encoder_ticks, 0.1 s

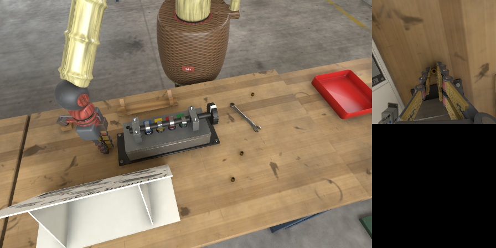R joints 20 46 23 68 0 42 -121, 690 -242 21, 1 0 -100, -98 -18 -1, 12. Torso joints 253. Base. Camera 1027 107 705, -57 -8 -82, -14 99 -1
2279,2571,2314,2823,2053,2523,674,12,253,0,0,2048

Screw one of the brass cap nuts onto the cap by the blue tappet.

2279,2571,2314,2823,2053,2523,674,0,253,0,0,2048
